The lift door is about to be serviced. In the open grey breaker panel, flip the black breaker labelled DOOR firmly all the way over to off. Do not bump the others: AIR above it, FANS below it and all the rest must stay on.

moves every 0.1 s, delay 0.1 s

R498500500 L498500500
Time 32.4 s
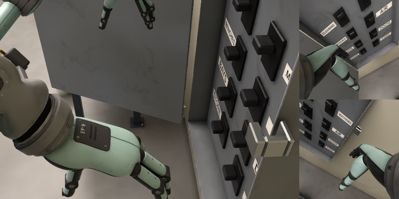C542 R490601312500600500600500505096t515488623i521606624m504606625r487607622e422594252 L486615440501600500400501493096t515512623i521394624m504394625r487393622e406615479

Lt507496501i500497499m500499500
Lt537473501i501491496m500491499r500496499
Lt558443487i503475486m500478495r498487495
Lt550418467i505470479m500461483r496472485
Lt511412453i505470475m500464479r496469480
Lt486438463i503484485r497479484
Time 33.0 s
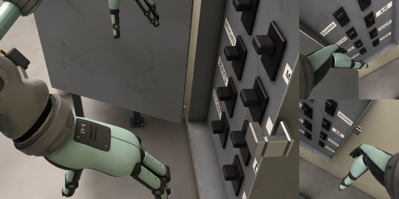C542 R490601313500600500600500505096t515488623i521606624m504606625r487607622e422594252 L486615441501600500400501493065t579445604i525369610m504362615r485372612e406615479

Li501495495m501491491
Lt488490496i501498498m501500499
Lt493502506i501508507m500530520r500511509
Lt490511513i502519515m500585516r503557521
Lt483517516i502527518m501606475r506597494
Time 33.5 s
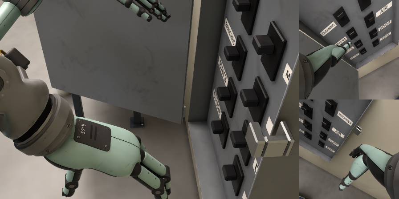C542 R490601313500600500600500505096t515488623i521606624m504606625r487607622e422594252 L486615440501600500400501493022t559401580i527363605m504365617r483365606e406615479

Lt474517512m501578444r507588452
Lt477509506r503546440
Li500506503r501509462
Lt494506497m500500493
Lt503507498i500502501m500499495r500500496
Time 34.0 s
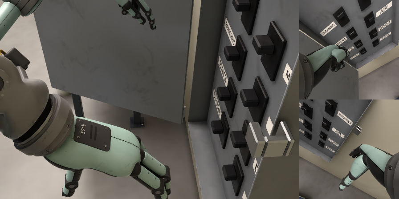C542 R490601313500600500600500505096t515488623i521606624m504606625r487607622e422594252 L486615440501600500400501493000t531415595i529389621m505461569r490463561e406615479

L500503494500500498500t501504500
L503509485500500495500t501503499
L508517476501500491500t499502499
L511522469501500488500t499501500
L514527463501500487500
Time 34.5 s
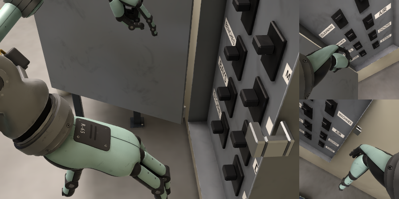C542 R490601313500600500600500505096t515488623i521606624m504606625r487607622e422594252 L489620433510600501401510493000t533422594i529390621m505460564r490463559e407618480

L517529459500501486500
L519530458500501485500e522510490
L519530458500500484500e525509486
L520530459501500484500e529511483
L522531460501501484500e533516480
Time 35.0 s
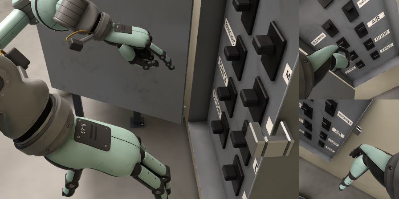C542 R490601313500600500600500505096t515488623i521606624m504606625r487607622e422594252 L501635412536593503407536493000t533422595i529390621m505460564r490463559e416623476

L525531461501501484500e535517476
L528530463501500484500
L530528465501500484500
L533527468500500484500
L535525473500500484500e531527469
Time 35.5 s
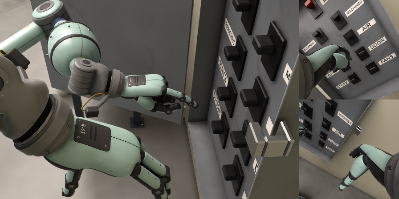C542 R490601313500600500600500505096t515488623i521606624m504606625r487607622e422594252 L517651393560580504420560495000t533422595i529390621m505460564r490463559e433632464

L536521480501500485500e526525471
L532514488501501488500
L527508495501501491500
L517504499500500494500
hold
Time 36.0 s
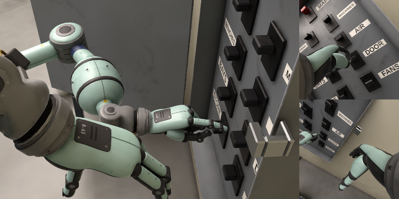C542 R490601312500600500600500505096t515488623i521606624m504606625r487607622e422593252 L535659386575566505435576496000t533422595i529390621m505460564r490463559e441641455

hold
L498498500500500499500
hold
L500499500
L507498502
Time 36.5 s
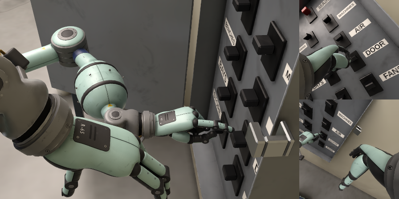C542 R490601313500600500600500505096t515488623i521606624m504606625r487607622e422593252 L536659385577564505436577496000t533422595i529390621m505460564r490463559e441641455

L513499503
L513504502e506505490
L511510501e507506488
L506515500
L502518499
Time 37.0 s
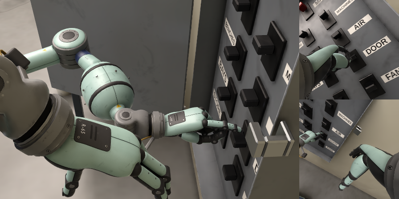C542 R490602313500600500600500505096t515488623i521606624m504606625r487607622e422594252 L543662387577564505436577496000t533422595i529390621m505460564r490463559e442643453

L499518500
L499520500
L499518500i500504502
L500516500i500505502
L500513500i500506502
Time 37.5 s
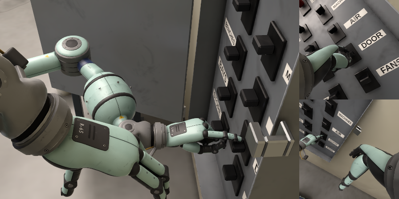C542 R490601313500600500600500505096t515488623i521606624m504606625r487607622e422594252 L543671386577563505437577496000t533422595i529387620m505460564r490463559e443649452

L499511500
L499507500i500507503
Li500507503
Li500509503
Li500510504
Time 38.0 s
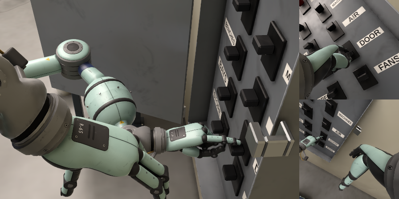C542 R490601313500600500600500505096t515488623i521606624m504606625r487607622e422594252 L543673386578563505437578496000t533422595i529385619m505460564r490463559e443650452

L498502500i500511504
L492495500i499513505e502496496
L484487500i499512504e500492500
L471483499i499512504e497491505
L460484498e495493508
L453488498i500497499e494495509
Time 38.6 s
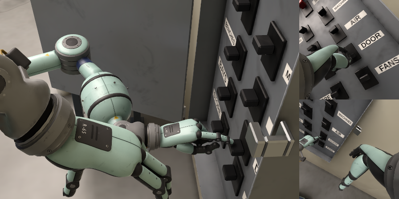C542 R490602312500600500600500505096t515488623i521606624m504606625r487607622e422593251 L535669386577564505436577496000t533422595i528397623m505460564r490463559e440646456

L452491497i500493498e495497507
R498499500 L453495497e495499508
L457497497i500496499e497502505
L465499498e498502504
L473500498
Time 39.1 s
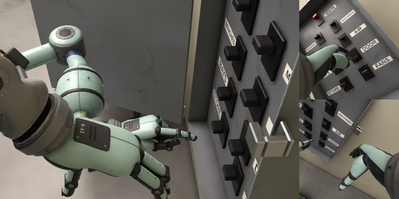C542 R490601313500600500600500505096t515488623i521606624m504606625r487607622e422593252 L512666385577564505436577496000t533422595i528391622m505460564r490463559e437644461

L485500499
hold
hold
hold
L498499500
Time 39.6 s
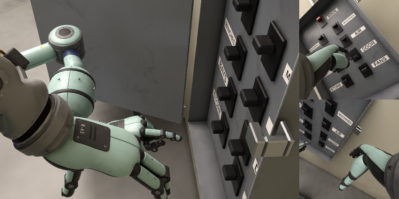C542 R490601312500600500600500505096t515488623i521606624m504606625r487607622e422594252 L508666384577564505436577496000t533422595i528390621m505460564r490463559e437644462

hold
hold
hold
hold
hold
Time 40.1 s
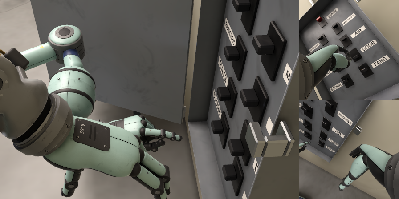C542 R490601312500600500600500505096t515488623i521606624m504606625r487607622e422594252 L508666384577564505436577496000t533422595i528390621m505460564r490463559e437644462

hold
hold
hold
hold
hold
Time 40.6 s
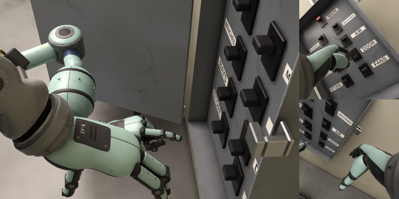C542 R490601313500600500600500505096t515488623i521606624m504606625r487607622e422594252 L508666384577564505436577496000t533422595i528390621m505460564r490463559e437644462

done
